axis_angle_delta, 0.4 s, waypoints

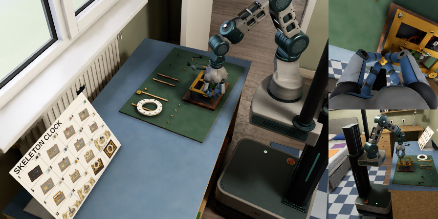R 371 112 104, 0 0 -100, -41 -91 0, 18, tips 0 -19 157, 18 0 157, 0 18 157, -19 0 157. Base. Camera -13 1253 1139, 35 -62 -70, -87 -49 0

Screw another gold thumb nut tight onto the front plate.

position: 0.0 0.0 0.9; rotation: 0.01 -0.02 1.00 18.2; gripper: 2.0; thumb: 0.0 -0.2 0.0; index: 0.2 0.0 0.0; middle: 0.0 0.2 0.0; ring: -0.2 0.0 0.0
base: 0.0 0.0 0.0
